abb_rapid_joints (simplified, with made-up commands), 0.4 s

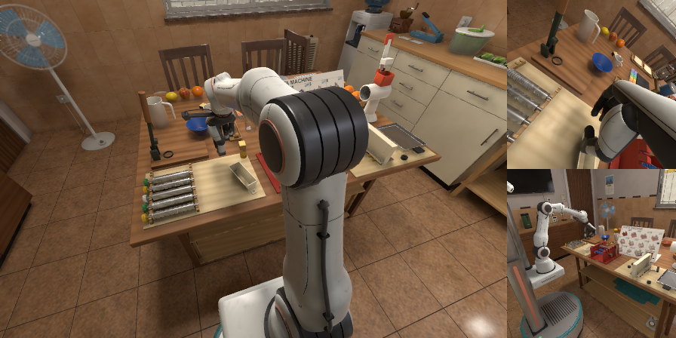R joints -5 14 98 -15 50 -9, 656 70 129, -21 0 -98, 98 3 -21, 13, tips 24 42 155, 24 91 157, 9 62 105, -14 57 93, -31 56 84. Torso joints 367. Base. Head -18 46. Camera 18 132 675, 66 -21 -72, -30 -95 0
MoveAbsJ [-5.0,14.2,97.9,-14.9,49.8,-8.7], v10, fine, tool0;
g_MoveTo 12.8;
Set_thumb [24.3,42.3,154.8];
Set_index [24.5,91.1,156.5];
Set_middle [8.5,61.7,105.4];
Set_ring [-13.9,57.3,93.4];
Set_little [-30.6,55.8,84.1];
Set_torso [367.2];
Set_base [0.0,0.0,0.0];
Set_head [-17.7,45.8];

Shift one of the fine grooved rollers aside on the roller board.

MoveAbsJ [-14.4,21.6,87.4,-21.1,58.7,0.0], v300, fine, tool0;
g_MoveTo 12.7;
Set_thumb [24.3,42.6,154.9];
Set_index [24.1,90.9,156.5];
Set_middle [8.3,61.9,105.7];
Set_ring [-13.9,57.3,92.7];
Set_little [-30.2,55.9,83.7];
Set_base [-0.1,0.0,0.0];
Set_head [-17.6,45.9];
